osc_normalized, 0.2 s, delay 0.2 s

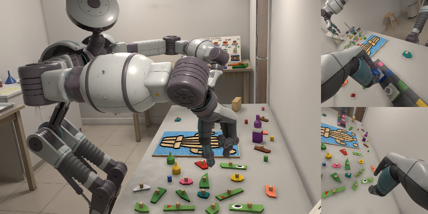R 743 -675 193, 0 0 -100, 62 78 0, 25, tips 21 26 154, 23 89 155, 9 54 93. L 675 128 97, 1 0 -100, 30 95 0, 10, tips 22 -37 152, 25 -80 154, 9 -56 78. Base. Camera 766 -1417 557, -21 93 -29, 98 20 -8

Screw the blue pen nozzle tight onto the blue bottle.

[0.000, 0.000, 0.000, 0.000, 0.000, 0.000, 0.58, 0.000, 0.000, 0.000, 0.000, 0.000, 0.000, 0.000, 0.000, 0.000, 0.000, 0.000, 0.000, 0.000, 0.000, 0.000, 0.81, -0.006, 0.076, 0.019, -0.004, -0.076, 0.019, 0.000, 0.000, 0.000, 0.000, 0.000, 0.000]
